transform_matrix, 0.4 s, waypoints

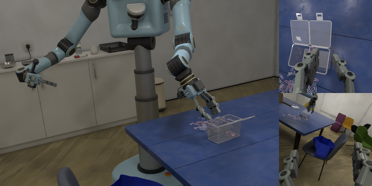R 469 -354 195, 38 92 -10, 87 -32 38, 104. L 587 489 112, 11 57 -81, 82 -52 -26, 30. Camera 1722 669 548, -89 -37 -28, -36 93 -9
right matrix: -0.320 0.866 0.384 0.469 0.233 -0.321 0.918 -0.354 0.919 0.383 -0.099 0.195; gripper: 0.104
left matrix: 0.569 0.815 0.110 0.587 0.633 -0.519 0.574 0.489 0.525 -0.257 -0.811 0.112; gripper: 0.030

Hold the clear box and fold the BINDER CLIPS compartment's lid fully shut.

right matrix: -0.320 0.866 0.384 0.469 0.232 -0.321 0.918 -0.354 0.919 0.383 -0.098 0.195
left matrix: 0.567 0.817 0.108 0.587 0.637 -0.518 0.572 0.488 0.523 -0.256 -0.813 0.107; gripper: 0.026
